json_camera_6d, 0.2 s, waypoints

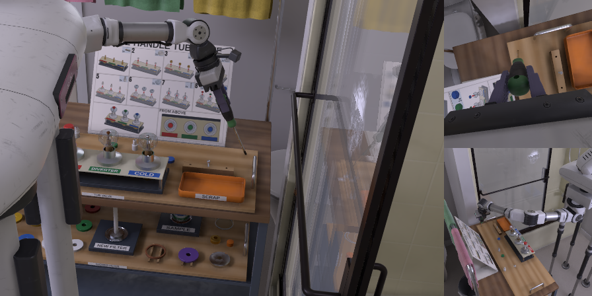R 9 -121 1532, 36 82 45, -9 51 -86, 31. Base. Camera 1700, 7 -85 -52
{"arm": {"position": [0.009, -0.121, 1.532], "rotation": [0.928, -0.269, -0.260, -0.092, 0.509, -0.856], "gripper": 0.031}, "base": [0.000, 0.000, 0.000]}

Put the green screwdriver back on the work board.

{"arm": {"position": [0.008, -0.120, 1.532], "rotation": [0.927, -0.269, -0.260, -0.092, 0.510, -0.855], "gripper": 0.028}, "base": [0.000, 0.000, 0.000]}
